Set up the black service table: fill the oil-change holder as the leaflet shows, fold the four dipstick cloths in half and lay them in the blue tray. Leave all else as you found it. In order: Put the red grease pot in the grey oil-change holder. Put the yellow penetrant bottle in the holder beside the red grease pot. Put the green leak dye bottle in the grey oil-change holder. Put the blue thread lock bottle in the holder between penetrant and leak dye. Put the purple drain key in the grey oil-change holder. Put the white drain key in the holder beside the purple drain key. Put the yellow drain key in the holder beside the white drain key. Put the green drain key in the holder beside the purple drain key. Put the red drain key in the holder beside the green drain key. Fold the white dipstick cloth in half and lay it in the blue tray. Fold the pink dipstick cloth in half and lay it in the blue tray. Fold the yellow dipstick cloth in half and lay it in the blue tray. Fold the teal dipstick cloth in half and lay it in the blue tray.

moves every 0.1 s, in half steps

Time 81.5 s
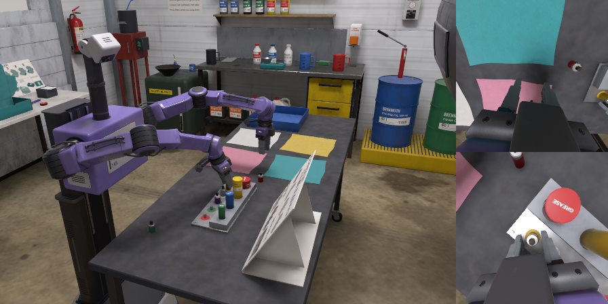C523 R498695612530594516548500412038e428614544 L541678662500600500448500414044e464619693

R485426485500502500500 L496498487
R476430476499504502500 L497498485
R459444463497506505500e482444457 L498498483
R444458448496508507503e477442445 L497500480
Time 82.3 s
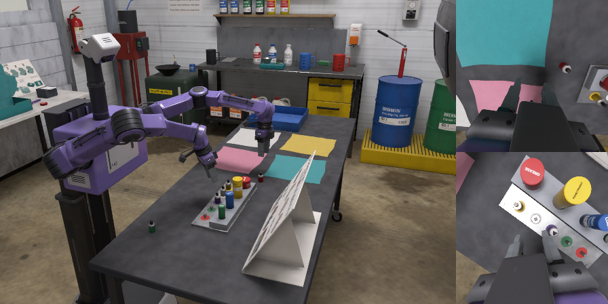C523 R481679595525596511540500408041e421595529 L540679655500600500448500414044e465618692

R406496408495516513500e452448432 L490504454
R406496408495516513503e447454432 L489506452
R406498408494516515500e446460434 L490506450
R407500406494516515500e445466433 L488506449
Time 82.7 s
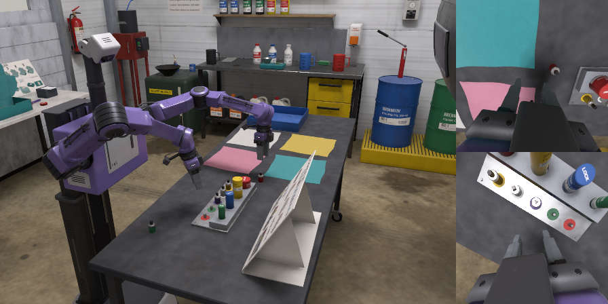C523 R466679581520598507532500405044e412587518 L538679647500600500448500414044e466617689

R408502403494516515500e442470434 L490506450
R408504403495516513500e438476432 L490506450
R409508401497518514500e434482432 L490508450
R411510402497518514500e432486431 L490510454
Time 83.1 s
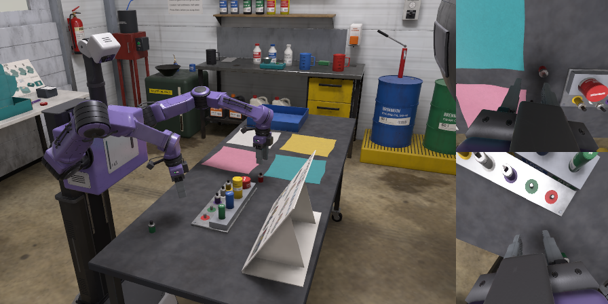C523 R451679565513599504523501403044e402582507 L537681639500600500448500414044e468617686

R413510403497518514500e429492434 L492514460
R413510403497516514500e426496434 L492520467
R416512405497516514500e425502436 L495526475
R421514409497516514500e425506441 L496530482
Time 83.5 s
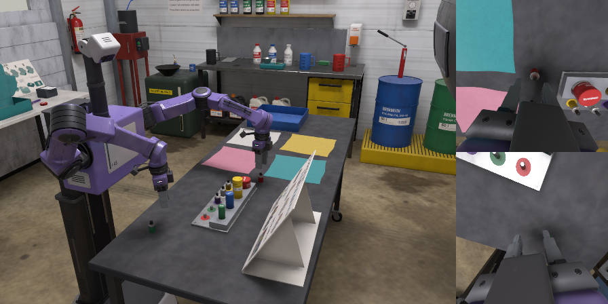C523 R438681550507600502514501401044e390581496 L535684633500600500448500414044e469617683

R431522421496514512500e438512450 L498534490
R443530437497512510500 L499538493
R458540456498508508500 L499540497
R474550471 L501540498
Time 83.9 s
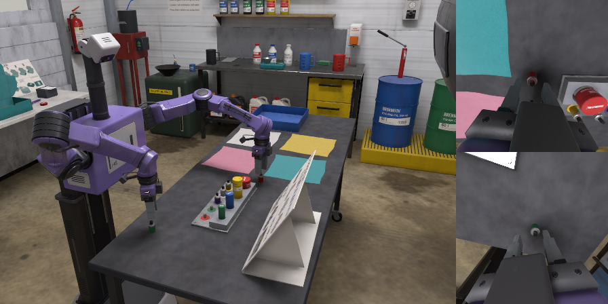C523 R429685540502600501508501400044e381583488 L535690632500600500448500414044e470619682

R486558484498502504500 L500542500
R493562492 L500542500
R497560496e542520506 L500540500
R498554499e538522504 L500536500
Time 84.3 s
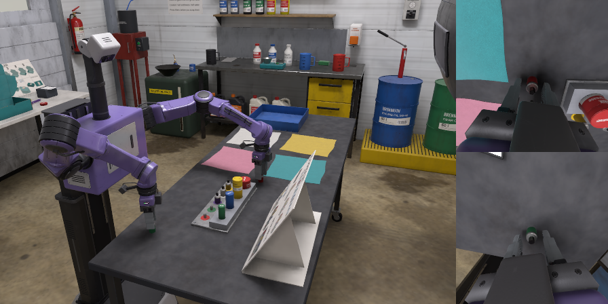C523 R428695538500600500507500400044e386586489 L535697632500600500448500414044e470621682

R500542500 L500526500
R500530500 L500518500
R500516500 L500510500
hold
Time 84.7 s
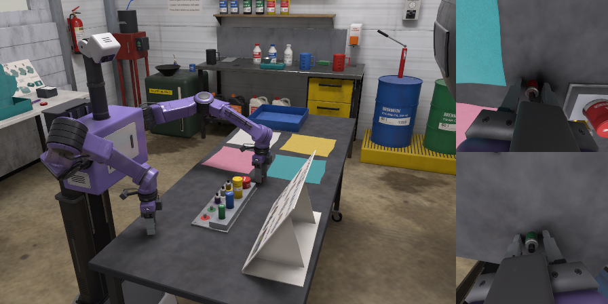C523 R428700539500600500507500400044e390588489 L535700632500600500448500414044e471623681

R500502500
hold
hold
R500500500500500500460 L500500500500500500460
R500500500500500500460 L499500502500500500460
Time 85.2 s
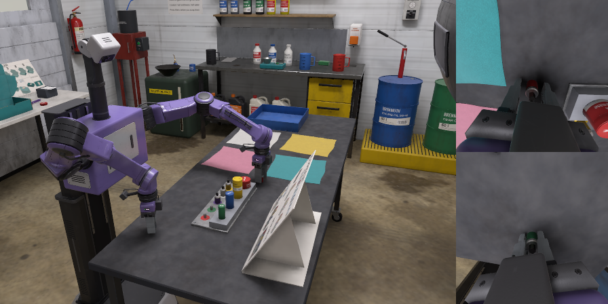C523 R428700538500600500507500400023e390588489 L535700632500600500448500414030e471623681

R500500500500500500476 L499500502500500500460
L499500502500500500490
L500500500500500500490
L500500500500500500490
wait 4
R502488501 L500494500
R503474504 L498484499
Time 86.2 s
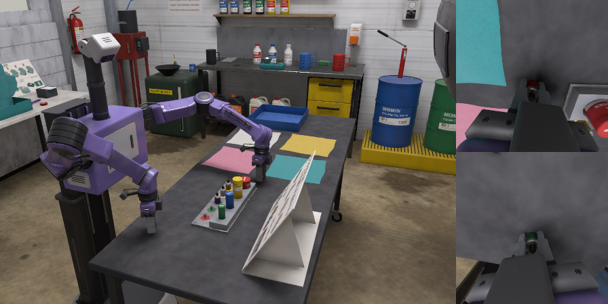C523 R428700538500600500507500400023e390588489 L535700632500600500448500414023e471623681

R512452508 L497468501
R521436516500502500500e479480505 L496452500e494488512
R539436525 L491444500
R556446536500504500500 L488444501
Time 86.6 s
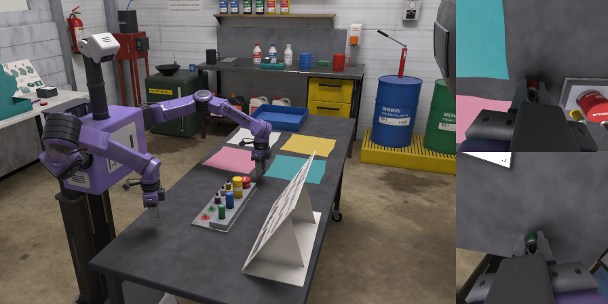C523 R431691540501600500507500400023e387585490 L535694632500600500448500414023e470621683

R576464544500504500500 L481450502500502500500
R588478552500504500500 L476456503
R597488557500504500500e574512552 L467464503
R599492561501506498500 L460470504
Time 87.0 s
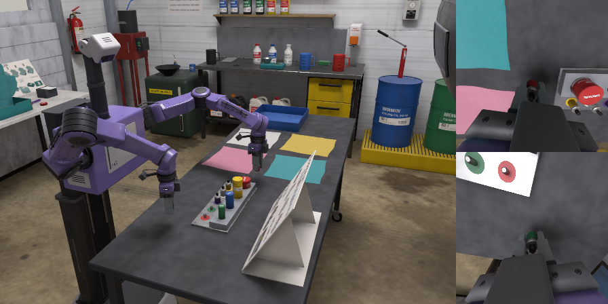C523 R446686549500600499504499400023e396584498 L530685633501600500448500415023e468618686

R601494561 L451478504
R601496561501506498500 L444482503500502500500
R602496560 L439488504
R600498559501506498500e565538561 L438490506
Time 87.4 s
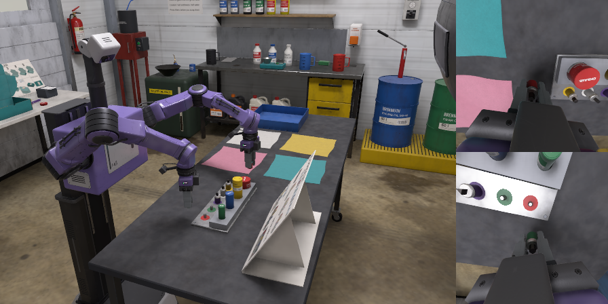C523 R462686559500600499501499400023e408588508 L522683633501600500447500415023e464616692

R597498557 L436492505501502503500
R588502552501504498500 L435492504
R574510543501504498500 L433494503501502503500e471510539
R561516534 L435494504500502500500
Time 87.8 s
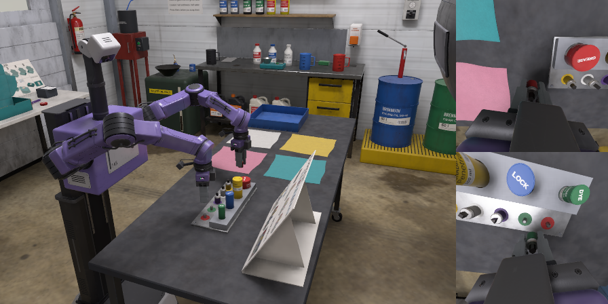C523 R476686567500600500499500400023e417594517 L511682634500600500446500416023e459616698

R543524522 L438494506
R529526513 L446494504500502500500
R515524506 L458496503
R508516502 L472496501
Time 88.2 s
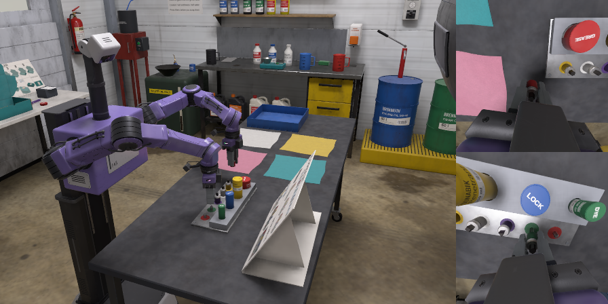C523 R481690570500600500498500400023e421599522 L503681635501600500446500416023e455618703

L484498501
R502504501
hold
hold
hold
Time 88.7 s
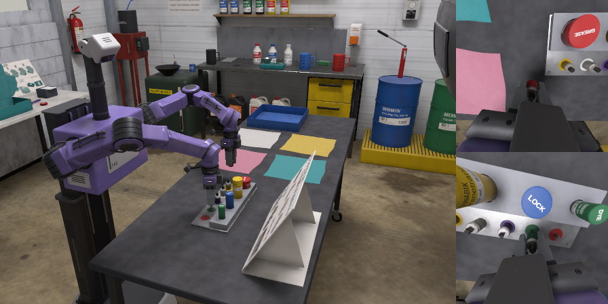C523 R481691570501600500498500400023e422600522 L501681635500600500445500416023e454618704

hold
R498500499
R498504499
R498506499
R498508499
R500508500
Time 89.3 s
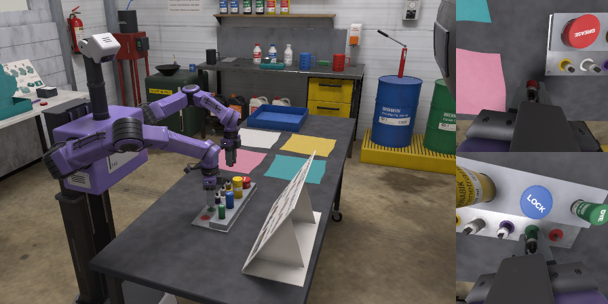C523 R481692570501600500498500400023e422600522 L501681635500600500445500416023e454618704

R500508500
R500510500
R500510500
R500512500
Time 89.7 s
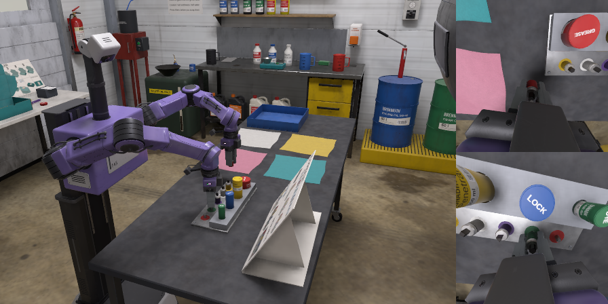C523 R481694570501600500498500400023e422601523 L501681635500600500445500416023e454618704

R500514500
R498514499
R499512497
R498510499
